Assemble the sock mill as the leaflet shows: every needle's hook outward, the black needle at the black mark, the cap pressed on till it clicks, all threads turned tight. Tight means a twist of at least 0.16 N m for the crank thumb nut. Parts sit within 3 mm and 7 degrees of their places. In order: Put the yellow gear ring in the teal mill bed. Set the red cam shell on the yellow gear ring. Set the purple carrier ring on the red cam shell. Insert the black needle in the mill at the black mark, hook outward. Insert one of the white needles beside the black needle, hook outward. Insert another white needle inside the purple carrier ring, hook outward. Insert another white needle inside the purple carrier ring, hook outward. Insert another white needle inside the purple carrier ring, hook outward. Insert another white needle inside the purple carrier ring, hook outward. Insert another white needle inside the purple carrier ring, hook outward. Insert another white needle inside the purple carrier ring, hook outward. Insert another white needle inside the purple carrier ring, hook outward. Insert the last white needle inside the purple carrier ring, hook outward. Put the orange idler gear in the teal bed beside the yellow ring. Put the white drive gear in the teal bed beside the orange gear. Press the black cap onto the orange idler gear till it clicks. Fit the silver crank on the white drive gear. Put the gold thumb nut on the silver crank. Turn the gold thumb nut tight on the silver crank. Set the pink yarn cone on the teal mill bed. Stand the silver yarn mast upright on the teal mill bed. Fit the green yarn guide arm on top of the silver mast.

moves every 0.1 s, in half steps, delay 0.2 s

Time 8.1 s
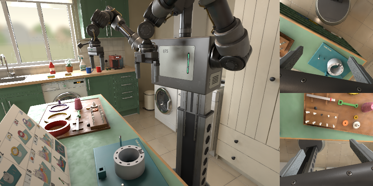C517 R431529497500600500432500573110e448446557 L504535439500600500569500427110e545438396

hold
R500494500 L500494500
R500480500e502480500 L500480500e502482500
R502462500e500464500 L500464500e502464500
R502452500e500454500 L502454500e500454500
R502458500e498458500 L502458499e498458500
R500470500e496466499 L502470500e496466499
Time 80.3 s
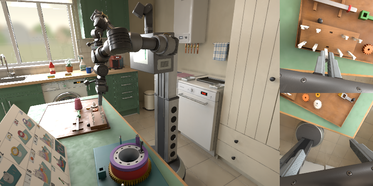C517 R416528576500600500413500549110e407436635 L432580484487599495464500593008e475488444

L566474392502480499500
L567480390500480498500
L567480390500480498500e602478452
L566480392500480498500e601470462
L566478394500480498500
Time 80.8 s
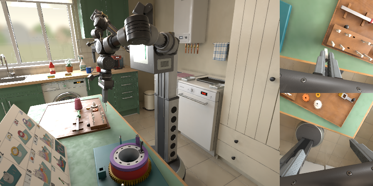C517 R416528576500600500413500549110e407436635 L446569459488599494450499586008e498480428

L568480393500480498500
L569480389500480498500
L567480388500480498500
L567480390498480500500
L567480390499480498500e578502492
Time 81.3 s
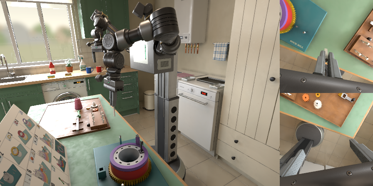C517 R416528576500600500413500549110e407436635 L463564432491599493436499576008e524477419

L567480390499480498500e569502496
L566486392499480498500e558506497
L566498392498480500500e550512497
L560528401498482500500
L548558419498486500500
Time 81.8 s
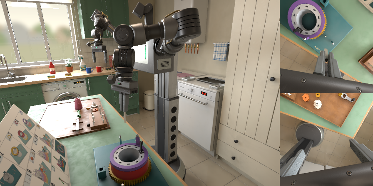C517 R416528576500600500413500549110e407436635 L480560405493599492424500564008e543478417

L530576450498492500500
L512570476498496500500
L501546494
hold
L500502502
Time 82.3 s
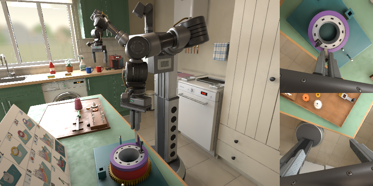C517 R416528576500600500413500549110e407436635 L490572388494599491417500556008e548486415

hold
hold
hold
hold
hold
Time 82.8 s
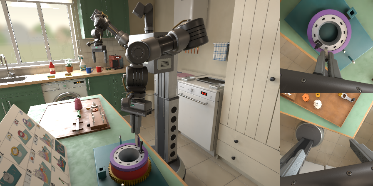C517 R416528576500600500413500549110e407436635 L490575388494599491417500556008e548487415

hold
L500502500
L498506500
L498510501500498500500
L498512501
L500512502
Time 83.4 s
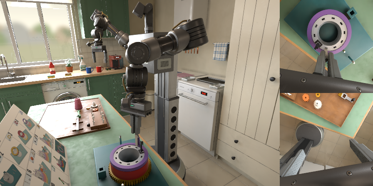C517 R416528576500600500413500549110e407436635 L490575388494599491417500556008e548487415

L500512500
L500512500
L500512500
L500512500
L500512500
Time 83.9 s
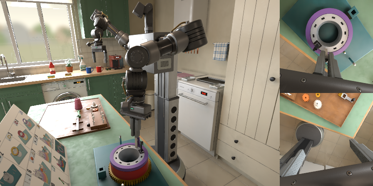C517 R416528576500600500413500549110e407436635 L490578388494599491417500555008e547488415

L500512500
L500512500
L500512500
L500512502
L500512500
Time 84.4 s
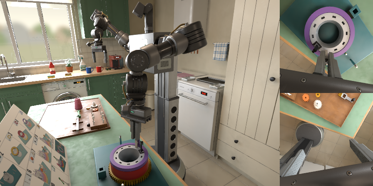C517 R416528576500600500413500549110e407436635 L490581388494599491417500555008e546490415

L500512500
L500512500
L500510500
hold
hold
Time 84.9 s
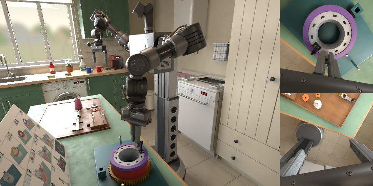C517 R416528576500600500413500549110e407436635 L490585388494599491417500555008e546491415

L500500500500500500510
L500500500500500500507
hold
hold
hold
L500480502
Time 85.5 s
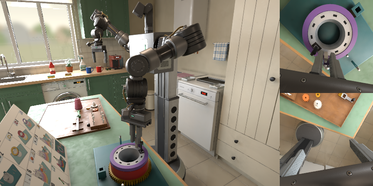C517 R416528576500600500413500549110e407436635 L490585388494599491417500555017e545491415

L499454504500500500506
L483444529500504500500
L464456565500510500500
L447476594500514500500
L438492605500516500500
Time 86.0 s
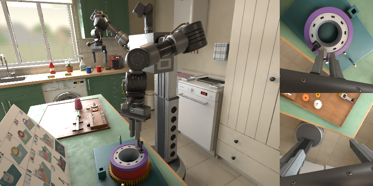C517 R416528576500600500413500549110e407436635 L489579390494599491417500556017e547489415

L437504609500518500500e444486503
L437510610502518500500
L437510610502516500500
L437508609502516500500
L437508610500516500500
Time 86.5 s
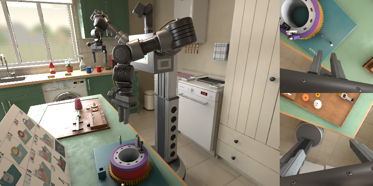C517 R416528576500600500413500549110e407436635 L474576415493599491426500567021e536485416

L437510609500516500500e407496521
L437510609500518502500e403494528
L437508610501518502500
L438508613501516502500
L439508611500516500500
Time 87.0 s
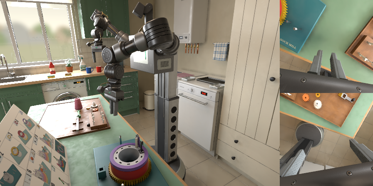C517 R416528576500600500413500549110e407436635 L459579442491599492436500577021e513485420

L439510611500518500500
L435508610500518502500e398504566
L437508610500516502500e403500574
L437508609500516502500
L439508609500516502500
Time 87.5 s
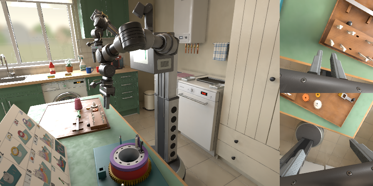C517 R416528576500600500413500549110e407436635 L444581470490599493448500585021e487486434

L440508605500516502500
L446508598500516500500
L454506584500514500500
L464504564500510502500
L473504545501506502500
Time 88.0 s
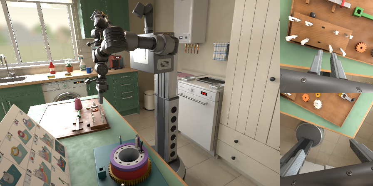C517 R416528576500600500413500549110e407436635 L429583496488599494460500592021e466488454

L486502525
hold
hold
hold
L500500500
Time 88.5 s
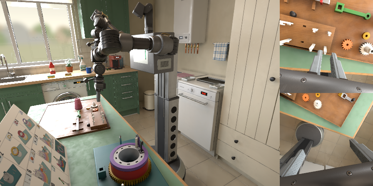C517 R416528576500600500413500549110e407436635 L423584506487599495465500594021e461490463

L500506500
L500528498e497512503
L502548499
L502556499
L500546498500500500479
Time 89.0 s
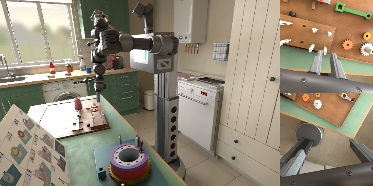C517 R416528576500600500413500549110e407436635 L423586506487599496465500594021e460491463

L500528498
hold
hold
hold
hold
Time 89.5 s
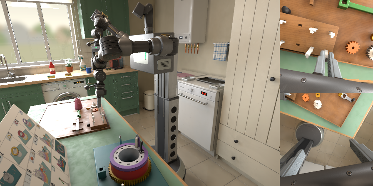C517 R416528576500600500413500549110e407436636 L423595506487599495465500594008e460497464

L500472500
L500440500
L503406495500498500500
L510392486500496500500
L522396460500488498500e534418467
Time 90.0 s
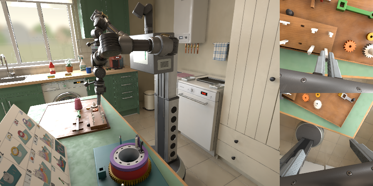C517 R416528576500600500413500549110e407436636 L423588506487599495465500594008e460493463

L537414431500478498500e552412453
L549446405503472497500e567434434
L559472391503468497500
L560492387503464497500
L561500383500464498500
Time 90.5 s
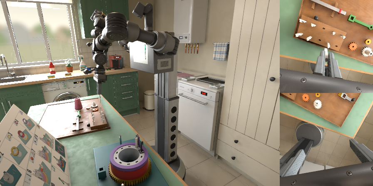C517 R416528577500600500413500549110e407436635 L431567491489599494450499587008e471474453

L560504385500464498500
L562502385500464498500e593504429
L562502387500464498500e592502440
L562502387500464498500e593504446
L560502385500464498500e594510450
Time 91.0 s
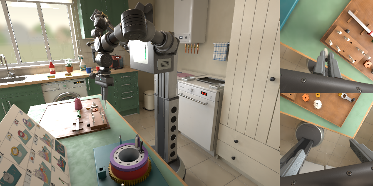C517 R416528576500600500413500549110e407436635 L446567462492599493426499567008e492474433

L558500384500466498500e592508458
L561502383500464498500e588510465
L560502385498464500500
L562502385498464500500
L562502385498464500500
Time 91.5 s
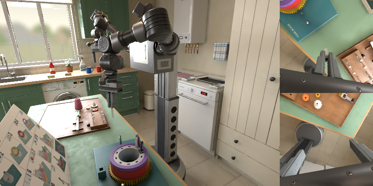C517 R416528576500600500413500549110e407436635 L460568433496600492409499541008e515476421

L562502387498464500500
L560502387498464500500e551508492
L557506388498466500500
L553514395498468500500
L541528421498476500500
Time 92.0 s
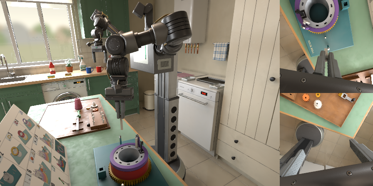C517 R416528576500600500413500549110e407436635 L476568405499600491401500512008e533480417

L527536447496484499500
L512526474
L504510493498496500500
hold
L500498502500500500500
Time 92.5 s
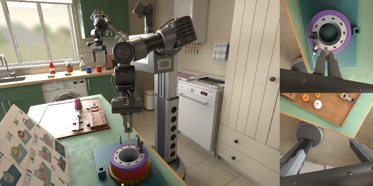C517 R416528576500600500413500549110e407436635 L483574390501599489400500496008e537485416

hold
L500500500
hold
hold
hold
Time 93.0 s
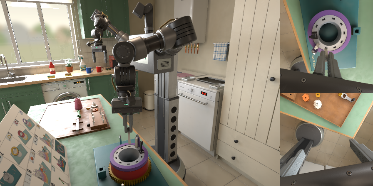C517 R416528576500600500413500549110e407436635 L483574390501599489400500496008e537485416

L500502502
L498506501
L496510499500502500500
L496512499
L500512500
L501512502
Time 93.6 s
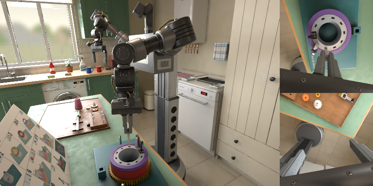C517 R416528576500600500413500549110e407436635 L483576390501599489400500496008e536485416

L502512500
L500512500
L500512500
L500512500
L500512500
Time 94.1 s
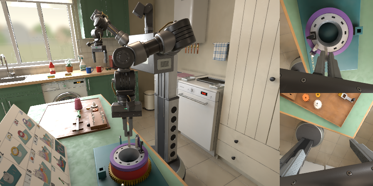C517 R416528576500600500413500549110e407436635 L483579390501599489400500496008e536487415

L500512500
L500512500
L500512500
L500512500
L500512500
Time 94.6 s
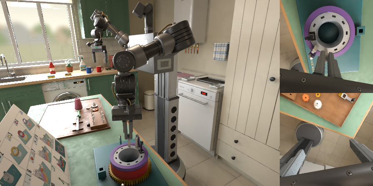C517 R416528576500600500413500549110e407436635 L483582390501599489400500496008e535489415

L500512502
L500510502
L500506500
L500502500
hold
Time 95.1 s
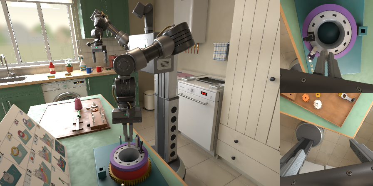C517 R416528576500600500413500549110e407436635 L483585390501599489400500496008e535490415

hold
L500502500500500500510
L500502500500500500507
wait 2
L500484500
L500458502
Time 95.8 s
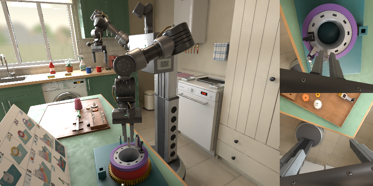C517 R416528576500600500413500549110e407436635 L483585390501599489400500496015e535490415

L486446523500508500506
L468456558502524500500
L450476589502536500500
L441494603502542500500
L437506609502544500500e447492508
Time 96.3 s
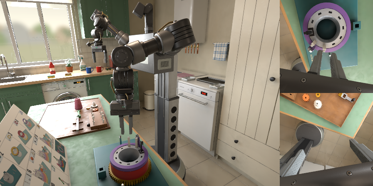C517 R416528576500600500413500549110e407436635 L480577395499599489400500503021e535486416

L437512609502546500500e440490511
L437512609502546500500
L439512609500544500500
L439512609500544500500
L437512609500546502500
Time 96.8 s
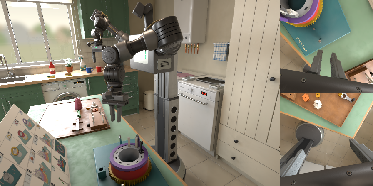C517 R416528576500600500413500549110e407436635 L465578421496600491408499540021e523484418

L437512609501546502500e416500532
L439512609500544502500e416498536
L440512607500544502500e409502546
L439512609500544502500
L443510602497542503500
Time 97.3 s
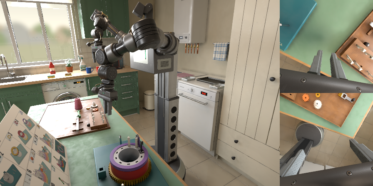C517 R416528576500600500413500549110e407436635 L450581448492599493431499572021e502484425

L447508592497538503500
L458508574500530502500
L468506556500522502500
L480504534500514502500
hold
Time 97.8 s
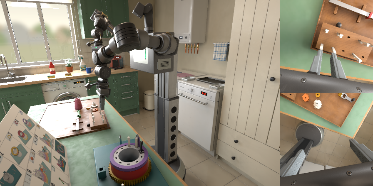C517 R416528576500600500413500549110e407436635 L436584472488599495459500591021e482486437

L499500504
hold
hold
L500522498
L500546498
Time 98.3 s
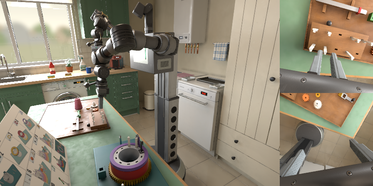C517 R416528576500600500413500549110e407436635 L434584477487599495465500594021e479487440

L502558499e491538504
L500550498500500500479e490530506
L500532498
hold
hold
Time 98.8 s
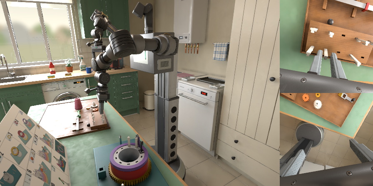C517 R416528576500600500413500549110e407436635 L434594476487599495464500593021e477493441

hold
hold
L500474500
L500444500
L503412497500498500500
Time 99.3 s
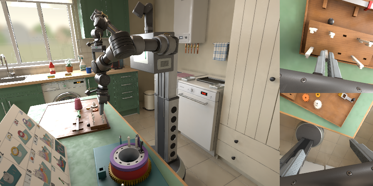C517 R416528576500600500413500549110e407436635 L434595476487599495465500594008e477494441

L507398489500494500500
L518398465502480499500
L529410439505464497500
L541442413505448495500e571458459
L550470395505438495500
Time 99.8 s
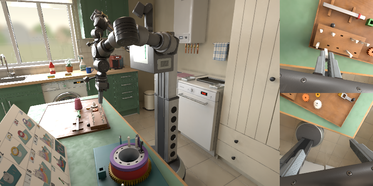C517 R416528577500600500413500549110e407436635 L436573472487599495456499590008e483481438

L555490390505432497500
L555498388503432497500
L555502390503432497500
L553504389503434497500
L553502389501432496500e564508474
